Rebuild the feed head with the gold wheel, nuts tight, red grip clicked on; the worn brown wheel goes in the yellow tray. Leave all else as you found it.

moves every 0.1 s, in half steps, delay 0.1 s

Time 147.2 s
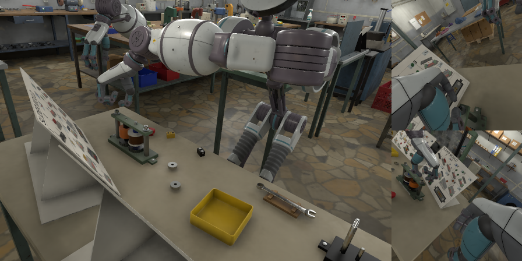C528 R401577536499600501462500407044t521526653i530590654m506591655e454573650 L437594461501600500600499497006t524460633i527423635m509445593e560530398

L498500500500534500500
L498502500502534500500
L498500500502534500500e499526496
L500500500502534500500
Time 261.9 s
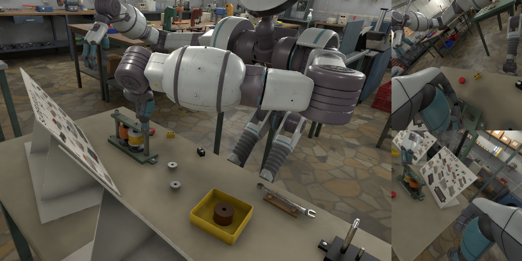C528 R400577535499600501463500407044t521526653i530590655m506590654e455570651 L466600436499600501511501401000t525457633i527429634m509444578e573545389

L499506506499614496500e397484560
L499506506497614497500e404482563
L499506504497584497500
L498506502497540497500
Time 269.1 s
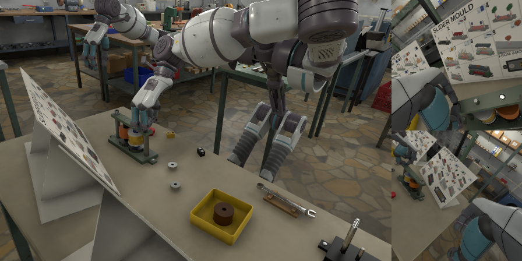C528 R400577536499600501463500407044t521526653i530590655m506590654e455571651 L468600435502600500558498581000t524456632i527428636m509445583e577506398

L498504500503598503500i501507497m500499497e588534453
L498504500503588503500m500499498
L500504500502578502500m500499498
L498502500502570502500e537524481
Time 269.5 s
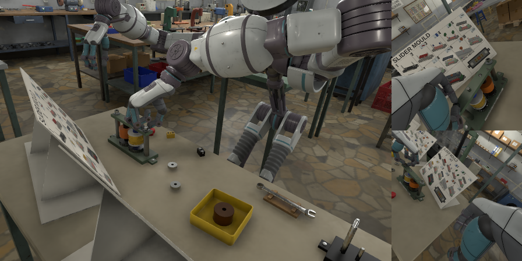C528 R400577536499600501463500407044t521526653i530590655m506590654e455571651 L467600435501600500597499525000t524456632i527428635m509444580e591512390

L498502500502564502500
L498502500502560502500
L498502500502556502500
L498504500502556502500
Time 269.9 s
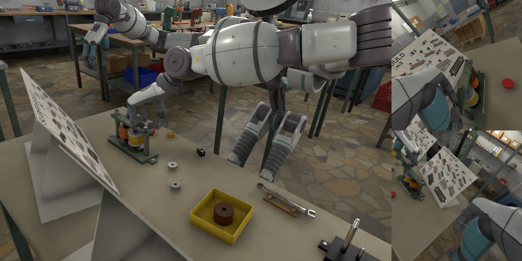C528 R400577536499600501463500407044t521526653i530590655m506590654e455571651 L467600435501600500599499484000t524457632i527429635m509444579e594516388

L498504500502560500500
L498504500502566498500e477576489
L498504500502570498500
L498504502502578500500e448568504
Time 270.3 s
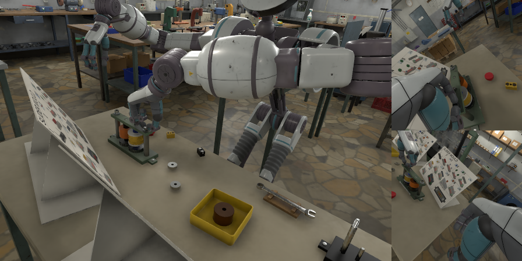C528 R400577536499600501463500407044t521526653i530590655m506590654e455571651 L467600435500600500582500443000t524457632i527429635m509444579e592530385

L497504503502588500500
L497504503502598498500e409554525
L498506502500606498500e395536536
L497504505500612498500
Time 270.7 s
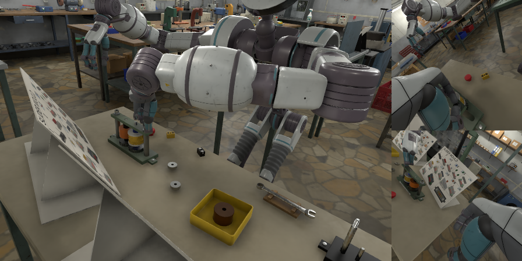C528 R400577535499600501463500407044t521526653i530590655m506590654e455571651 L466600435499600501533501405000t524457632i527429635m509444579e579544387

L497504505499614496500e386496559
L499504504497614497500e391482562
L499504504495612497500e403482561
L499504504497588497500
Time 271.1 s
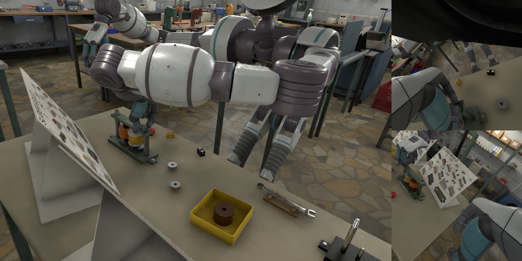C528 R400576535499600501463500407044t521526653i530590655m506590654e455570651 L466600436499600502452501412000t525457632i527429635m509444579e558545397

L498502502497544497500
hold
hold
hold
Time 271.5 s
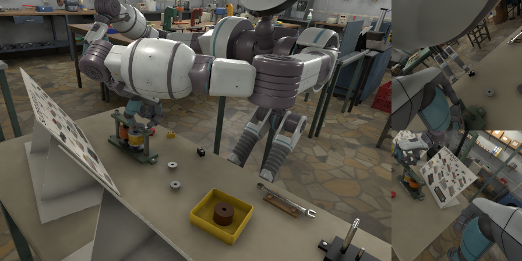C528 R400577536499600501463500407044t521526653i530590655m506590654e455571651 L466600437500600502422501438000t525457632i527429635m509444579e549544403

L500502498498500498500t500497499i500502499e498484502
L500500498498494498500t501500500i500501500e502472502
L500500498498456498500t500501500i500499500e524470486
L497500497498414500500
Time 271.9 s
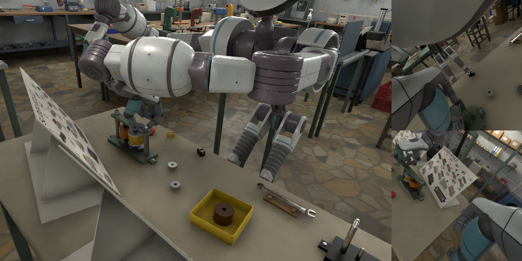C528 R400577536499600501463500407044t521526653i530590655m506590654e455571651 L466600437500600501423501436000t525457632i527429635m509444579e549541403

L499500494500392500500t500502500i500498500
L502502491502388500500t500502500e599512441
L503500493502388502500t500503500i499497500e608490445
L503498495500390502500t500502500
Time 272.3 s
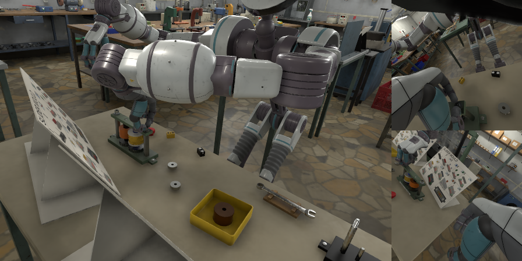C528 R400577535499600501463500407044t521526653i530590655m506590654e455571651 L466601436502600500492500400003t525459632i527428634m509444579e569540391

L501494496501396504500t500501500e604462462
L505504497501402504500t500499500i500498500m500501506
L503498497501410504500i500498500m500500507e581438486
L502496500501420504500t500499501m500500507e558418501
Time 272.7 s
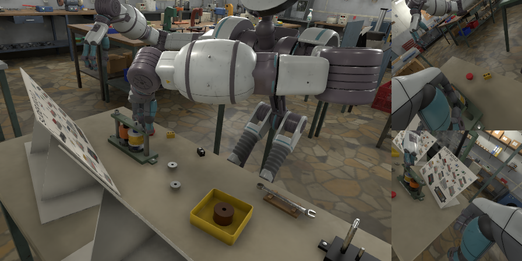C528 R400577536499600501463500407044t521526653i530590655m506590654e455571651 L466601435503600499555498417006t525461632i527425635m509444580e584533387

L502498500501426504500t499500501m500500507
L502498500501434504500m500501506e524404523
L504498499499442504500m500501505
L504498499498446502500e494392546
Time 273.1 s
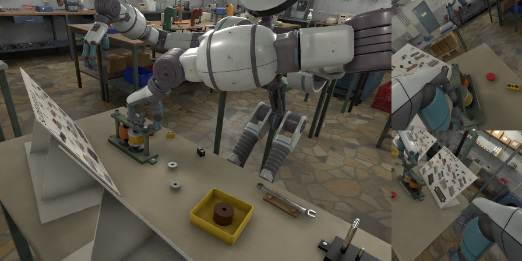C528 R400577536499600501463500407044t521526653i530590655m506590654e455571651 L466600435502600501591499458006t524460633i527423635m509445590e592514389

L502500502498450500500e487412544
L502498502498452500500e491456525
L502500500498450500500e498500500
L502500498498442502500e498538482
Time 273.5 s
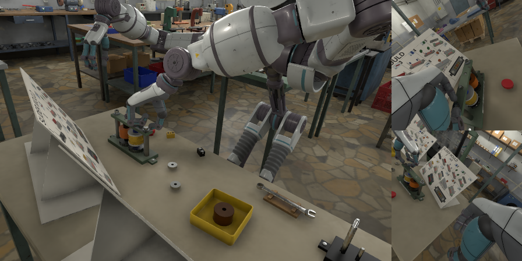C528 R400577536499600501463500407044t521526653i530590655m506590654e455571651 L467600435501600501600499494006t524460633i527423635m509446592e590498396

L502500500498432500500e488562474
L500498500498424500500e469546489
L500498502498416500500
L501500504496408499500e419478539
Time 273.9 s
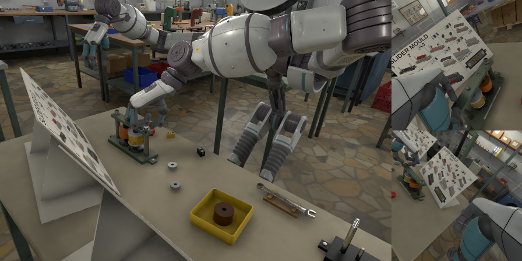C528 R400577535499600501463500407044t521526653i530590655m506590654e455571651 L468600435501600502588498548006t524460633i527423635m509446592e585508394

L499498506496398499500e401468553
L499498504496392499500e393474561
L501500504495390497500
L501500504497390497500e397500562
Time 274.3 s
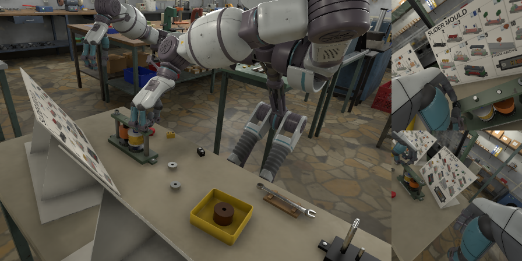C528 R400577536499600501463500407044t521526653i530590655m506590654e455571651 L468600435500600502531498595006t524460633i527423635m509446592e565504404

L499500504497390497500
L499498504497390497500e413506561
L497498505497390495500e423508557
L497498505499394496500
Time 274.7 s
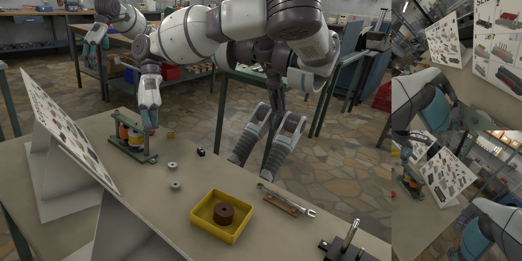C528 R400577535499600501463501407044t521526653i530590655m506590654e454571651 L468600436499600502462498592006t524460633i527423635m509446592e552505413

L497500505499414496500e456500541
L498502502501436496500e459432583
L499498504500448498500e458394620
L498494502498464498500e466422602
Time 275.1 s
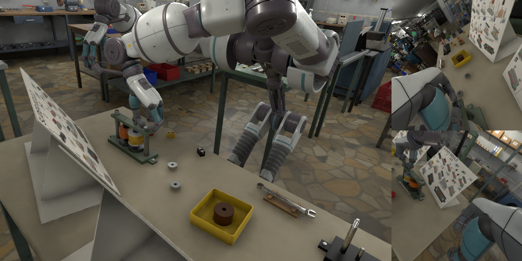C528 R400577535499600501463501407044t521526653i530590655m506590654e455571651 L468601437500600502414499552005t523460633i527423635m509446592e542501424

L498494500500484498500
L499498496502496500500
hold
hold
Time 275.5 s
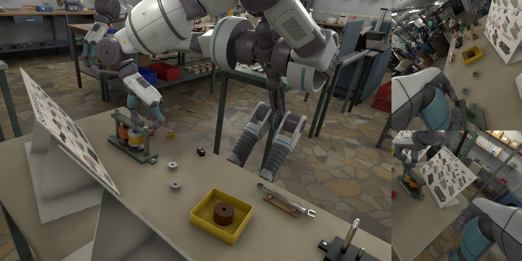C528 R400577536499600501463500407044t521526653i530590655m506590654e455571651 L467600437500600501407500536005t524460633i527423635m509446592e538491436

hold
Lt500498500i500502500
Lt500495500i500504500
Li500504500
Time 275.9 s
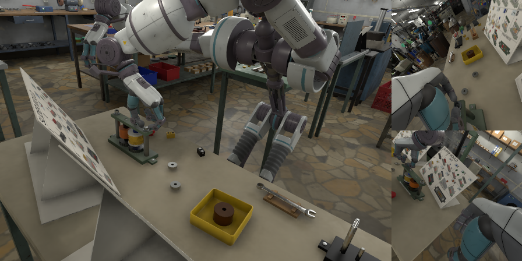C528 R400577536499600501463500407044t521526653i530590655m506590654e455571651 L467600437500600501407500537005t524460633i527424635m509446592e538492436

Lt500496500i500504500
Lt500497500i500499500
Lt501499499i501502499
Lt501498498i501503498m500500498
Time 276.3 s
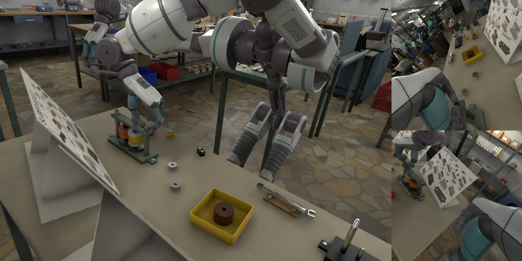C528 R400577536499600501463500407044t521526653i530590655m506590654e455571651 L467600437500600501407500537000t524455634i527426635m509446592e538491436

Li501504499m500500497
L500502498500510500500m500500497
L502504498500546500500i500503499m500500498e519518459
L502506498500582500500m500500498e541540419
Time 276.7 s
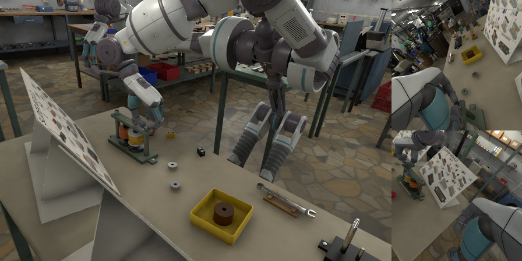C528 R400577536499600501463500407044t521526653i530590655m506590654e455571651 L468600437500600501408500539000t524455633i527428635m509445590e538491436

L501506496500604500500e555544408
L501506496500612502500e562540412
L500506498500614502500e575548405
L497506497500614502500e584540411
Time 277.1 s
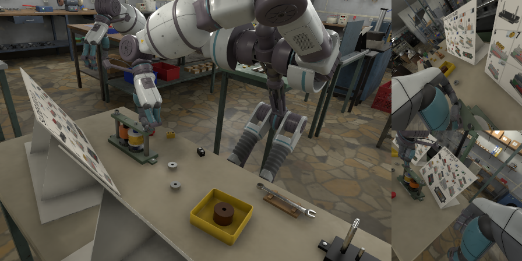C528 R400577536499600501463500407044t521526653i530590655m506590654e455571651 L468600436501600501464500593000t524455632i527428635m509445588e553501414

L497506497502614502500
L498504498502614502500e600510434
L498504498500614502500
L498504498500612502500t501497500i501504499m500500499e609524438
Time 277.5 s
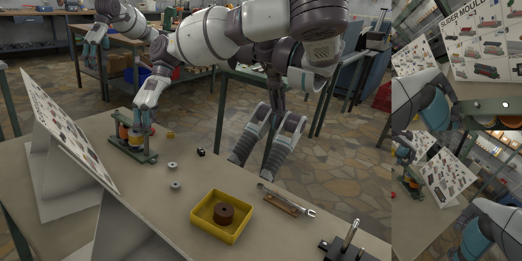C528 R400577536499600501463500407044t521526653i530590655m506590654e455571651 L468600435502600500545499589000t524456632i527427635m509445588e572505400

L500504498502606502500t501496499i501505498e599528449
L500504498505598503500
L500504498505586503500t501495498i501506498m500500498e568532466
L498504498502576502500
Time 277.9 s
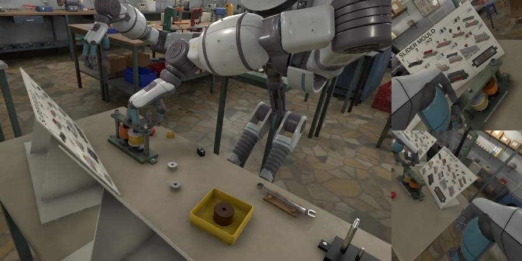C528 R400577536499600501463500407044t521526653i530590655m506590654e455571651 L467600435502600500591498542000t524456633i527427635m509445587e586509393

L498504498502568502500t501494497i501507497m500500498
L498504498504562501500
L498504498502558502500t501492497i501507497m500500498e514542482
L498504498502556502500
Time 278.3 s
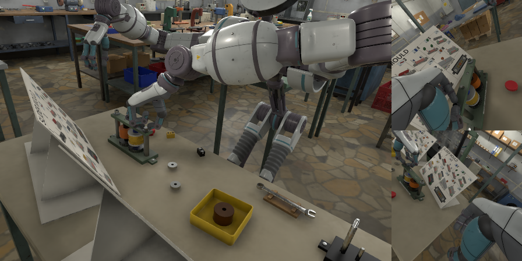C528 R400577536499600501463500407044t521526653i530590655m506590654e455571651 L467600435501600500599499486000t524456633i527428635m509445585e594517388

L498504500502558500500t501491496i501508496m500500498
L496504501502562500500
L496504501502568500500t502490495i502509495e475580489
L496504501502574500500
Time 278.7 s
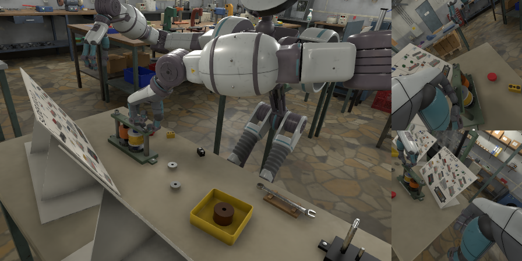C528 R400577536499600501463500407044t521526653i530590655m506590654e455571651 L467600435500600500584500446000t524456633i527428635m509445583e592532385

L496504501502582500500t502489495i502510495m500499498e440566507
L496504501502592498500
L497504503502602498500t502488494i502511494e404544528
L497506505502608498500t501486494i502512494m500500499
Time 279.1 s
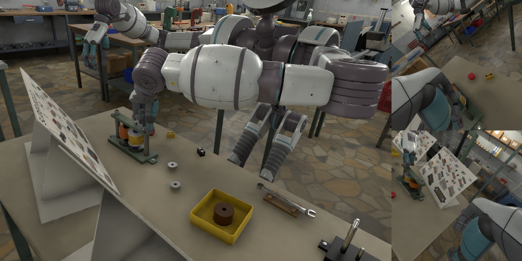C528 R400576536499600501463500407044t521526653i530590655m506590654e455570651 L467600435500600500536500407000t525456633i527428635m509444581e577544388

L497506505500612498500e386518550
L497506505500614498500e386492559
Re501496504 L497506507500616498500t501486493i502513493m500500498e394480565
L497506507497616497500
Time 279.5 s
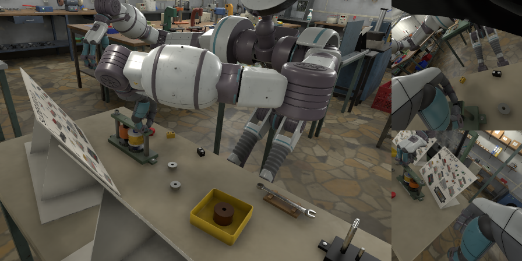C528 R401577535499600501463501407044t521526653i530590655m506590654e455571651 L467600436499600502456501410000t524456633i527428635m509445580e556545398

L499506506497612497500e423482557
L499506506498610498500e442450550
L499504506498582498500e460436540
L499504506497540497500
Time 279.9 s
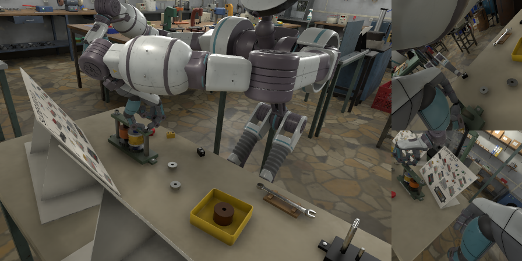C528 R400577535499600501463501407044t521526653i530590655m506590654e455570651 L467600436499600502405500469000t525456633i527428635m509445578e545536407

hold
L498506502
Lt500486493
Lt500493497i501506497
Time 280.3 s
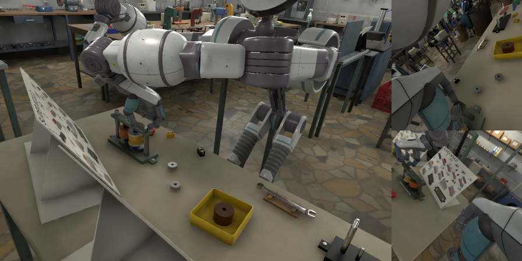C528 R400577535499600501463500407044t521526653i530590655m506590654e455570652 L467600436501600501402501478000t526456634i527428635m509445578e544535408

Lt500501500i500501500
Li500499500
Lt500501500
Lt500501500i500498500
Lt500502500i500498500
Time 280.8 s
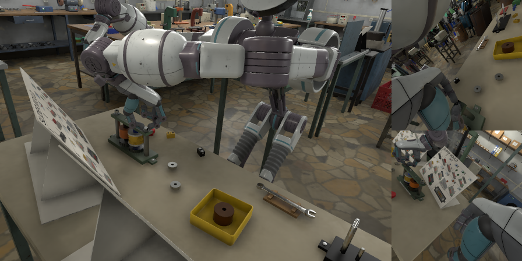C528 R400577536499600501463500407044t521526653i530590655m506590654e455570652 L467601437501600501402501478001t526457633i527427635m509445578e543535409

Lt499504500i499496500
Lt499504500
Lt500502500i499497501
hold
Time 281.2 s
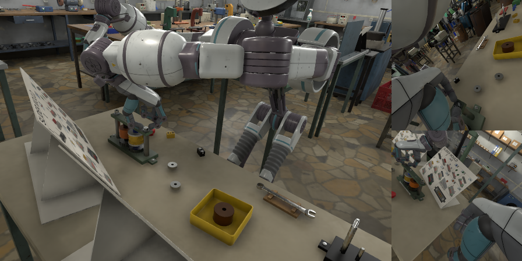C528 R400577536499600501463500407044t521526653i530590655m506590654e455570652 L467601437501600501402501478006t525460633i526424635m509445578e543535409

L500488500m500501505e500484502
L500468502t499499500i500501500m500500507e503466505
L489460513500490500500m500500507e496450517
L469470527500476500500m500500508e478456532
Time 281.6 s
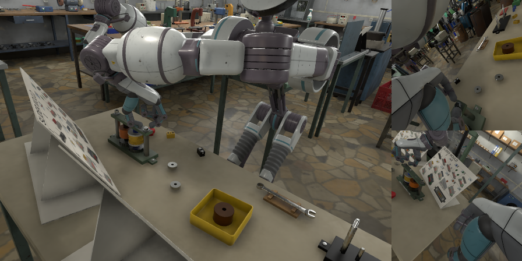C528 R400577535499600501463500407044t521526653i530590655m506590654e455570652 L467598437501600501402501478007t525461633i526423635m509445583e543532409

L456484539500466500500m500500507e469476536
L451494544500462500500m500500505e466498532
L452500542500462502500m500500503e469510526
L454502541500462502500e474514522
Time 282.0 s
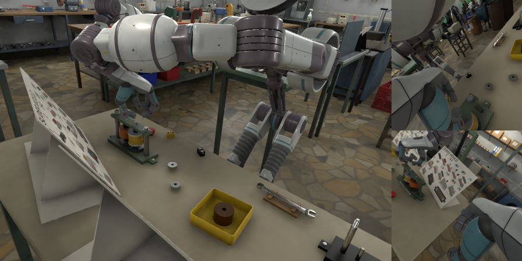C528 R400577536499600501463500407044t521526653i530590655m506590654e455570652 L459593444501600501410501457006t525460633i526424635m509445591e537526416

L454500541500462502500e474520520
L452500544500462502500e475528518
L451500544500462502500e478542511
L452504544500462502500e480548511
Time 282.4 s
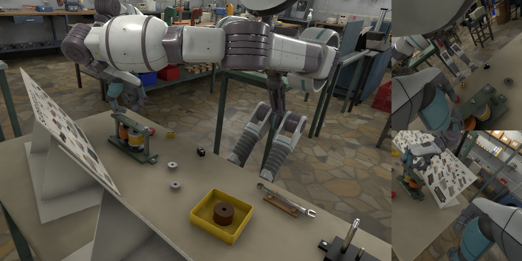C528 R400577536499600501463500407044t521526653i530590655m506590654e455571651 L447594454501600500427500431005t525460633i526424635m509445593e530533422

L457500538500466502500
L466502532500472502500e488520511
L478502521500456502500e512530481
L490500509500424502500e553524437
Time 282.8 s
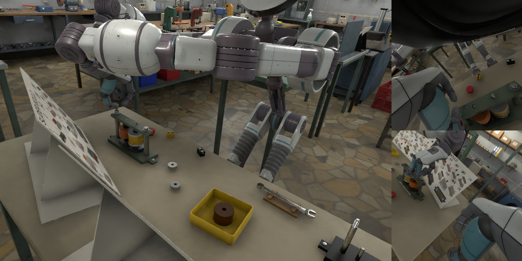C528 R400577535499600501463500407044t521526653i530590655m506590654e455570652 L439594461501600500443500418005t525460633i526424635m509445593e527537424

L500502498501402504500e584506409
L503496495503394503500e597478410
Re500496498 L503494497503394503500
L504498499503398503500e593446438
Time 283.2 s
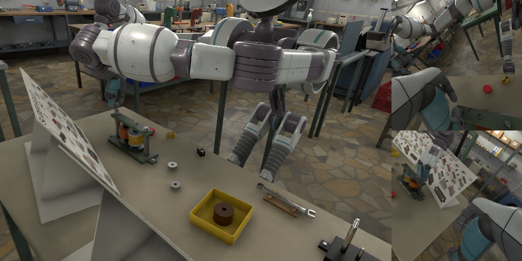C528 R400576535499600501463500407044t521526653i530590655m506590654e455570651 L438594462501600499514498401005t525460633i526424635m509445593e545534407

L502504502503404505500
L500496500503416505500e563414480
L502500500503426503500
L504500501501430504500e530382526
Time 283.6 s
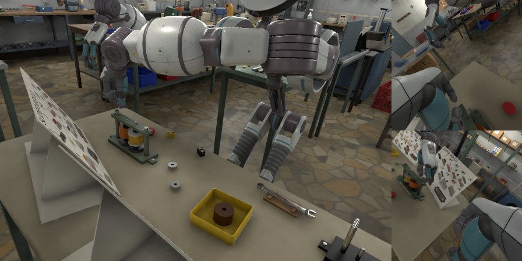C528 R400577536499600501463500407044t521526653i530590655m506590654e455571651 L438594462501600499568499427005t525460633i526424635m509445593e556523402

L502500502501434504500e516366552
L502500502500440502500
L502502500498442502500e488356607
L502502500498444502500e476354639
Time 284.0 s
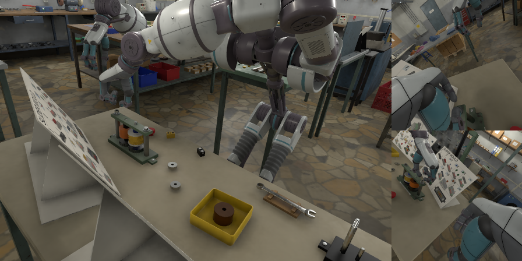C528 R400577536499600501463500407044t521526653i530590655m506590654e455571651 L438594463501600501594500467005t525460633i526424635m509445593e559497412

L502500500498448500500
L503500497498450500500e472410631
L503500495498450500500e480450584
L501502496498444500500e485480544
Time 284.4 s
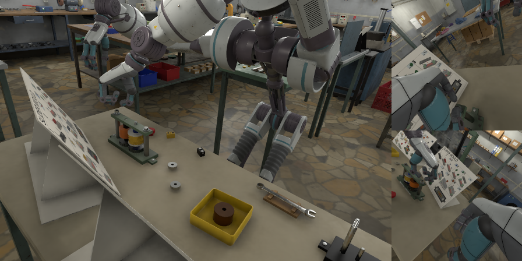C528 R400577536499600501463500407044t521526653i530590655m506590654e455571651 L438594463500600501599500510005t525460633i526424635m509445593e553471442

L501500496498434500500e481506515
L500500498498424500500e476526493
L498500500498416500500e463546482
L498502502498408498500e450568477
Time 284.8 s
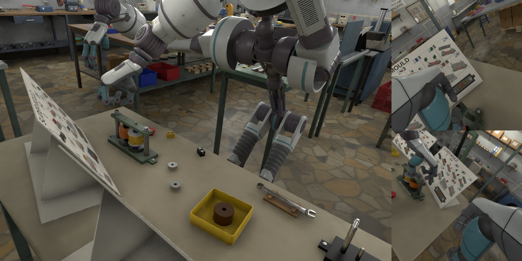C528 R400577535499600501463500407044t521526653i530590655m506590654e455571651 L438594462499600502582500557005t525460633i526424635m509445593e548476441

L500500500498402498500e438588473
L500502500498400498500e429608475
L500502500498398498500e423628478
L500502502499394496500e422648483
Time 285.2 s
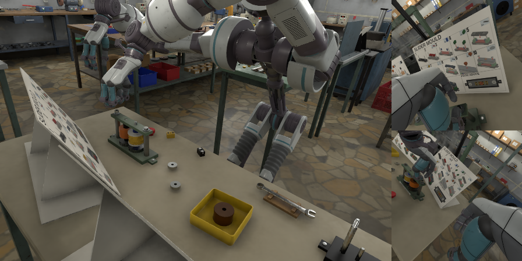C528 R400577536499600501463500407044t521526653i530590655m506590654e455571651 L438593462498600502533499594005t525460633i526424635m509445593e539490436

L502508502499408496500e432648489
L502524500499450494500e457612491
L502536498499484494500e477578491
L502528500e486554493
